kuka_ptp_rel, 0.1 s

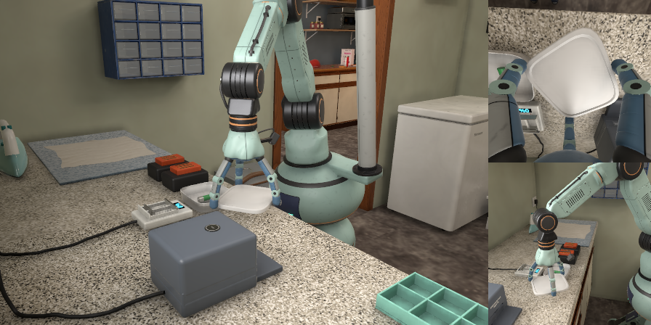R joints -33 19 99 -6 55 -26, 399 258 65, 0 0 -100, 47 88 0, 139, tips 0 -78 148, 67 38 148, -68 39 147. Torso joints 237. Camera 883 924 399, -56 -77 -30, -81 59 0

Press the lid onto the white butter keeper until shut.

PTP_REL {A1 1.50, A2 -0.75, A3 1.04, A4 0.30, A5 -0.49, A6 -7.52}
GRIP(124.4)
